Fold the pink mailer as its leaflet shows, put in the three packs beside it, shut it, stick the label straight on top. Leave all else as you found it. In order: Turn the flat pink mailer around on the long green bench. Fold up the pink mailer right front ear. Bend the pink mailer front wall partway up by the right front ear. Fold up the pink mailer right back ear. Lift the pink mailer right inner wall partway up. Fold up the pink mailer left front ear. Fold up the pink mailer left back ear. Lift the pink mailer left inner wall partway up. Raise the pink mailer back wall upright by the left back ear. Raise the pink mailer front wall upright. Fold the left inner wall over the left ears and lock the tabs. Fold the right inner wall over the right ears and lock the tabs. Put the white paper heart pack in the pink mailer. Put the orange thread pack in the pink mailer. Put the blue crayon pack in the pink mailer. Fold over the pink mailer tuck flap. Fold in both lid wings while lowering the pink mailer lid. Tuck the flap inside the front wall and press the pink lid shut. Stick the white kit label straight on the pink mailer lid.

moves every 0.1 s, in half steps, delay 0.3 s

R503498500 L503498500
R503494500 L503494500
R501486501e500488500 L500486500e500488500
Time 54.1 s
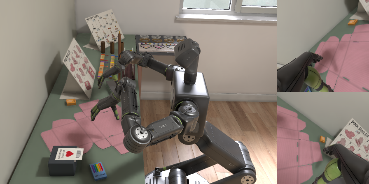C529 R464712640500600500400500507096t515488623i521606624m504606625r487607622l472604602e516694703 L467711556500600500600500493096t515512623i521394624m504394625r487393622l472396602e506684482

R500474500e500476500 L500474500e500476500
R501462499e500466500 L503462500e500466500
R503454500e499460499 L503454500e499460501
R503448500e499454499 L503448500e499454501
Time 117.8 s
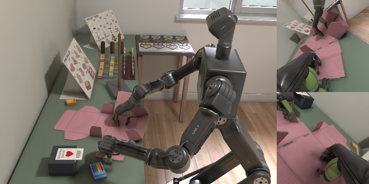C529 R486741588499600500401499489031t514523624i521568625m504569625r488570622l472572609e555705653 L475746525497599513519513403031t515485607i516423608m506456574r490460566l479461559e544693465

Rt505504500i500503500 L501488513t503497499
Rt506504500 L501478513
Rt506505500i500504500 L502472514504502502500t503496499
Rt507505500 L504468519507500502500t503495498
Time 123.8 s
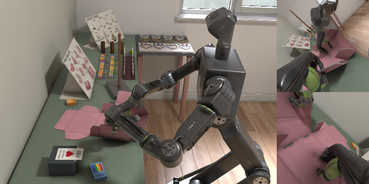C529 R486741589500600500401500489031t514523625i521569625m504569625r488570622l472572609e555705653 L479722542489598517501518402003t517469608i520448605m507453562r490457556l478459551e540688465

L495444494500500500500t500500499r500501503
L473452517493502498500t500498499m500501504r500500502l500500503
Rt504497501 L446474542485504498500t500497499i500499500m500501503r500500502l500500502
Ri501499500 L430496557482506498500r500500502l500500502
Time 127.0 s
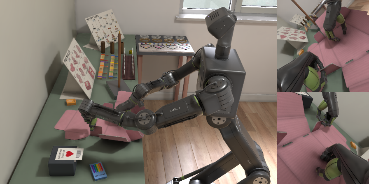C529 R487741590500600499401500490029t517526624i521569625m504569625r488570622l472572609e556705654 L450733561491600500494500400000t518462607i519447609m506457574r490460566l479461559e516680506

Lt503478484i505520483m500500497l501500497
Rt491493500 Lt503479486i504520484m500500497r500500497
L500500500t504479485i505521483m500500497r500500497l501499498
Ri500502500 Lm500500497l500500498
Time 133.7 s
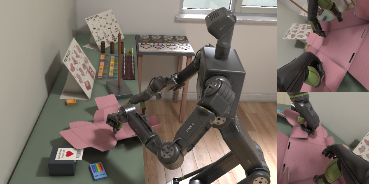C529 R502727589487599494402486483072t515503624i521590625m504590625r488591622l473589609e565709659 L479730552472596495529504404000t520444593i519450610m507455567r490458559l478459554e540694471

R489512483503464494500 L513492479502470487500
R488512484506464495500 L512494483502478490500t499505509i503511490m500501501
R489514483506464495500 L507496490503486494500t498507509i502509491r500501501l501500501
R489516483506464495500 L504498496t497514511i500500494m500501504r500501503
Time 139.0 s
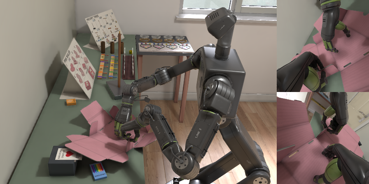C529 R492741569500600500472500404072t515504625i521590625m504590625r488591622l473589609e545696650 L497731534492598484589500455000t518464606i519446608m506457574r490460567l479461560e553699463

Lt502489492i503512491m500500497r500500497l500500498
Rt500500499 Lt503482486i505518485l501500497
Lt503480485i505519483m500500497r500500497
Lt503478485i505521483m500500497r500500497l501499497
Lm500500497r500500497
Rt500500501 Lm500500497r500500497l501500498
R503502503501502499500m500501501 L500498503500502500500m500500497r500500497l500500498
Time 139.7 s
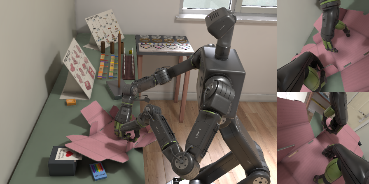C529 R492741569500600500472499404072t515504624i521590625m504590625r488591622l473589609e545697650 L497731534492598484589500455000t518462606i519448608m507457571r490460563l479461557e553699463

R500502506501506499500 L494498505500506500500
R498502510500512500500e501496510 L488496511500512500500i505521482m500500497r500499497l500500498
R497502514500516500500m499501500e504498513 L484494515500516500500
R494502517501518499500 L480494519500518500500m500500497r500499498l500499498
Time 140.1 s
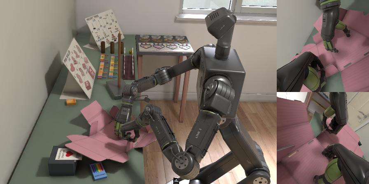C529 R492741569500600499472499404072t515503625i521590625m505590625r488591622l473589609e545697650 L497731535492598484589500454000t518462606i519448608m507457567r490460560l479460554e553699463

R495502515501520499500i500499500m499501500 L478494520500518500500
R495502515501520499500t500506500i500496500m500499500 L477494519500518500500
R497502517501520499500t501512500i500493500m500497500 L477494516501520501500m500499499r499499499l500499499
R497504517501520499500t500499499i500501500m500501500 L475496515501520501500
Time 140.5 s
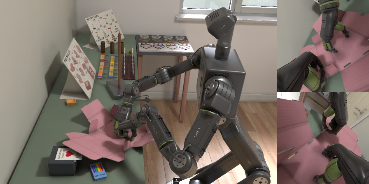C529 R490741572500600499459499409072t515503625i521590625m504589625r488591622l473589609e546697653 L492730538491598485582499443000t518462606i519448609m507457564r490459557l478460552e550698465

R497504517501520499500m500502501 L475496515500518500500
R497504514501518499500t500492500i500505500m501503501 L478496515500516500500m500499500r500498499
R498504513503514500500t500496500i500504500 L483496514501514501500
R500504508503508500500t500499500i500501500 L490496510
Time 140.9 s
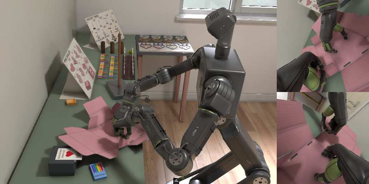C529 R489741574500600499448499414065t515508625i521587625m504589625r488591622l473589609e548698654 L487730541489598487575500433000t518462606i519448609m507456563r490458556l478459551e546696466

R503504506501504499500 L497494506500504500500
hold
R504504502m500502501
hold
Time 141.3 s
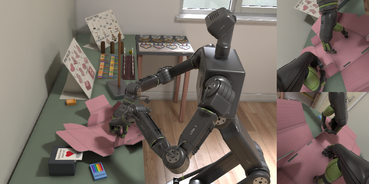C529 R488741576499600500442499419073t515503624i521591625m504590625r488591622l473590609e549698655 L484730543487598488569500428000t518462606i519448609m507455563r490457556l478459551e544696467

R503504503501504499500 L497496503500502500500
R501502507501508499500 L490496507500508500500
R498502510501516499500 L481496512501516501500
R497502511500522497500 L473496517501522501500
R497502514500526497500 L467496523500526500500
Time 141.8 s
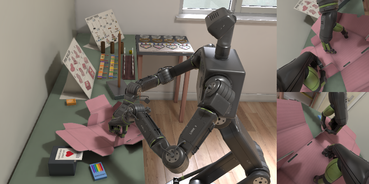C529 R488741576499600500440499420073t515503624i521591625m504590625r488591622l473590609e549698655 L483730543488599488568500427000t518462606i519448609m507455563r490457556l478459551e543695468

R495502515501528499500 L465496524500528500500
R494504514501528499500 L465496524500528500500
R495502510501528499500 L467496523501528501500
R497502506501528499500m501503501 L470494520501528501500
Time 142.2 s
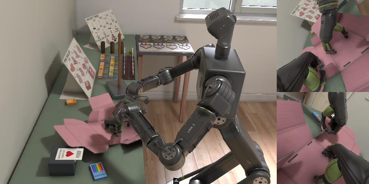C529 R487740579499600499428499431073t515503624i521591625m504590625r488591622l473590609e551700655 L476730547486598490555500416000t518462606i519448609m507455563r490457556l478459551e538693472

R497502500500528497500 L473494517500528500500
R496502498500528497500 L473494517500528500500
R497504500501528499500 L473494517501528501500
R497504500501528499500 L474494519501528501500i506521480
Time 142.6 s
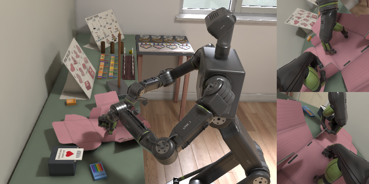C529 R485741580499600500415499447073t515503624i521591625m504590625r488591622l473590609e552703653 L469731551484598493537500407000t518462607i519449609m507455563r490457556l478459551e532691477

R499504499499528499500m501502500 L475494520500526500500
R497504500500528497500m501501500 L477494522500526500500
R497504500500526497500 L475494523500528500500
R497502500501526499500 L477494525501528501500
